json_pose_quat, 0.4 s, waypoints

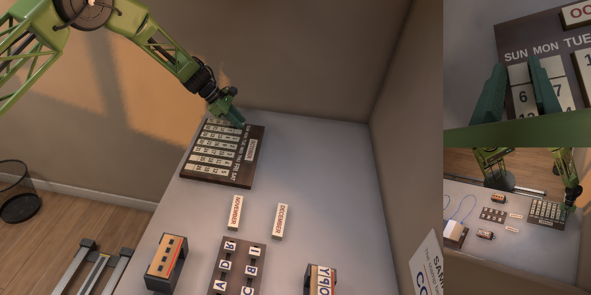R 1088 94 31, 47 -53 -70, -75 -66 0, 31. Base. Camera 490 -624 702, 44 63 -64, 82 -57 0
{"arm": {"position": [1.088, 0.094, 0.031], "rotation": [0.159, 0.842, -0.379, 0.351], "gripper": 0.031}, "base": [0.000, 0.000, 0.000]}

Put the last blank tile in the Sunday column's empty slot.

{"arm": {"position": [1.074, 0.093, 0.085], "gripper": 0.071}}
